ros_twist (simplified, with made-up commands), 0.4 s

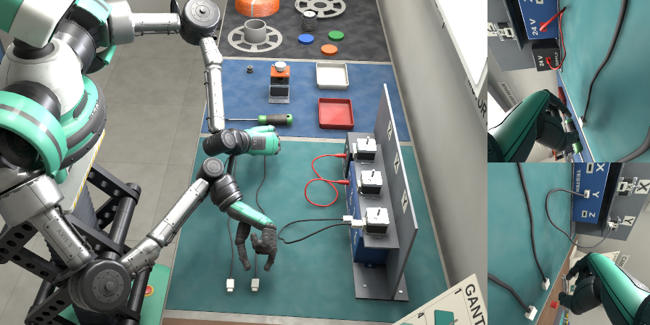R 476 -199 918, 5 -81 -58, 100 5 1, 14, tips 16 27 124, 15 68 125, 7 43 74, -10 40 66, -22 40 59. L 476 214 898, 1 81 -59, -100 0 -1, 14, tips 15 -26 124, 15 -67 125, 7 -44 75, -10 -40 66, -21 -39 60. Base. Camera 499 -865 1840, -6 73 -68, 100 7 0

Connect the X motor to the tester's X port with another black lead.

right_twist: {linear: {x: -0.008, y: -0.005, z: -0.040}, angular: {x: 0.01, y: 0.01, z: -0.04}}
right_gripper: {position: 0.014}
right_thumb: {thumb_x: 0.000, thumb_y: 0.000, thumb_z: 0.000}
right_index: {index_x: 0.000, index_y: 0.000, index_z: 0.000}
right_middle: {middle_x: 0.000, middle_y: 0.000, middle_z: 0.000}
right_ring: {ring_x: 0.000, ring_y: 0.000, ring_z: 0.000}
right_little: {little_x: 0.000, little_y: 0.000, little_z: 0.000}
left_twist: {linear: {x: 0.000, y: 0.000, z: 0.000}, angular: {x: 0.00, y: 0.00, z: 0.00}}
left_gripper: {position: 0.014}
left_thumb: {thumb_x: 0.000, thumb_y: 0.000, thumb_z: 0.000}
left_index: {index_x: 0.000, index_y: 0.000, index_z: 0.000}
left_middle: {middle_x: 0.000, middle_y: 0.000, middle_z: 0.000}
left_ring: {ring_x: 0.000, ring_y: 0.000, ring_z: 0.000}
left_little: {little_x: 0.000, little_y: 0.000, little_z: 0.000}
cmd_vel: {linear: {x: 0.000, y: 0.000}, angular: {z: 0.000}}
